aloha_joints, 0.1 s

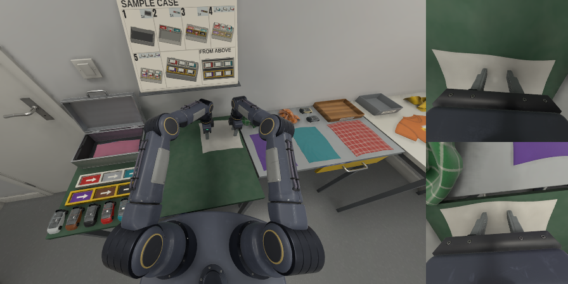R joints -2 75 10 38 -31 72 -83, 673 -139 13, 0 0 -100, -99 -16 0, 44. L joints -10 76 11 43 -32 69 -54, 646 41 13, 0 0 -100, 99 16 0, 44. Torso joints 499. Base. Head 0 52. Camera 48 0 706, 61 0 -79, 0 -100 0
[-0.176, 1.327, 0.193, 0.751, -0.565, 1.211, -0.938, 0.40, -0.033, 1.310, 0.176, 0.666, -0.546, 1.249, -1.449, 0.40, 0.499, 0.000, 0.000, 0.000, 0.001, 0.909]

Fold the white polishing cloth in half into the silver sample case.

[-0.174, 1.336, 0.192, 0.746, -0.566, 1.209, -0.940, 0.36, -0.032, 1.317, 0.176, 0.660, -0.547, 1.248, -1.452, 0.36, 0.499, 0.000, 0.000, 0.000, 0.001, 0.909]
